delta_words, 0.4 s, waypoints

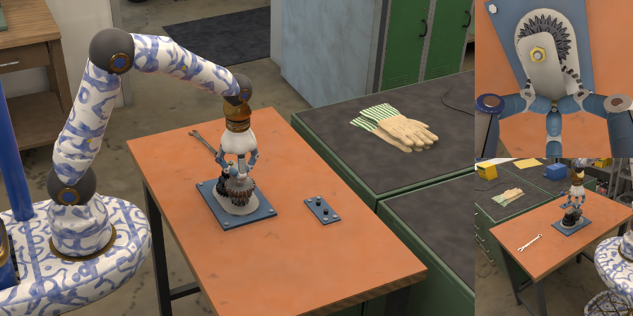R -14 973 1329, 0 100 0, 93 0 -36, 8, tips 0 -11 132, 10 7 132, -10 6 132. Base. Camera 1078, -1 57 82, 100 2 0

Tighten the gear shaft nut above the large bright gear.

R left 1 cw 52 close 8t500505496i494494495m509495493
